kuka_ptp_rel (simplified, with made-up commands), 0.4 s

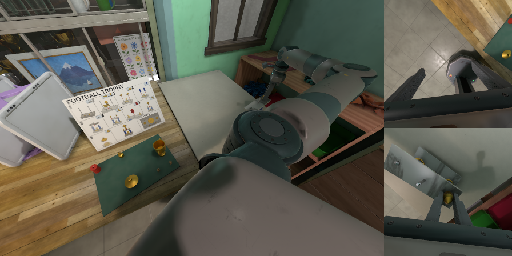R joints 92 116 -99 65 -88 84 -61, 101 -922 198, 0 0 -100, 18 -98 0, 26. L joints 108 71 -83 130 -70 104 -97, 410 364 396, 0 0 -100, 37 -93 0, 128. Torso joints 848. Base. Head -55 50. Camera 96 -65 710, 37 -53 -76, -82 -57 0

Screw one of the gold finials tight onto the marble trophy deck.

R: PTP_REL {A1 -0.05, A2 0.03, A3 0.25, A4 0.03, A5 -0.06, A6 0.18, A7 44.97}
R: GRIP(0.2)
L: PTP_REL {A1 0.13, A2 -0.01, A3 0.07, A4 -0.09, A5 0.15, A6 0.13, A7 -0.03}
SET_torso({t1 -1.3})
